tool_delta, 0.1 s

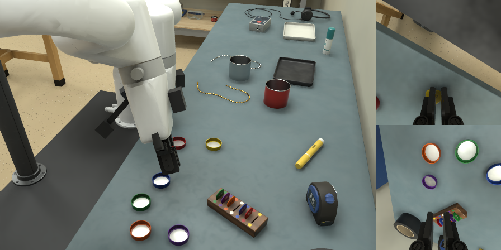R -40 418 479, 24 91 -33, 3 33 94, 14. L -69 525 782, 1 100 -1, -24 1 97, 7. Camera 552, -1 58 81, 100 1 0

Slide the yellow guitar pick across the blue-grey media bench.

R504507503503497496500 L510504503499501508501
